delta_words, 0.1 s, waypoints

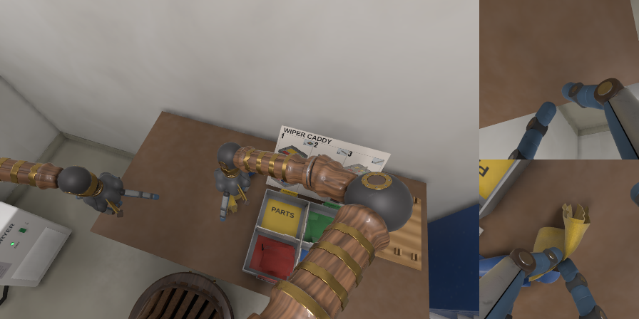R -25 943 371, 0 100 0, -95 0 31, 0, tips 0 -8 180, 116 0 177, 0 11 179, -115 0 177. L -461 933 338, -1 98 18, 0 18 -98, 18, tips 0 19 179, 146 0 157, 0 -19 179, -146 0 157. Base. Camera 1090, 0 88 48, 100 0 0

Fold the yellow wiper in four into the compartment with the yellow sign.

R right 6 down 5 near 3t500531477i501500500m500457465r499500500 L down 1 tipaway 1 open 1i500500500m500500500r501500500 B500501500
